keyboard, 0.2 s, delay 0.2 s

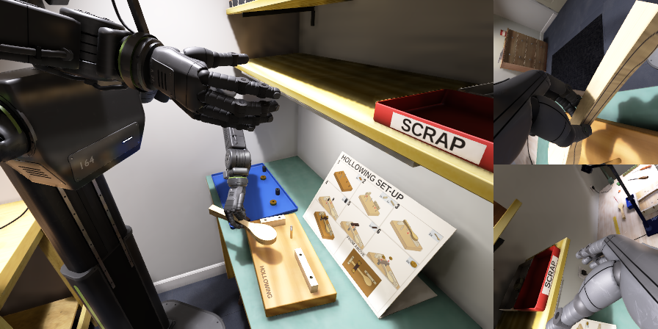R 4 58 310, 92 16 35, 29 30 -91, 81, tips 13 -10 103, 18 89 104, 3 90 105, -11 90 102, -24 88 86. L -64 559 611, 34 93 -15, 54 -6 84, 15, tips 13 -24 104, 21 -51 106, 6 -51 106, -8 -35 47, -19 -35 43. Base. Camera 703, -4 49 87, 100 8 0

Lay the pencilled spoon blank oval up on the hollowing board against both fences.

L> d22 s9 e8 x14
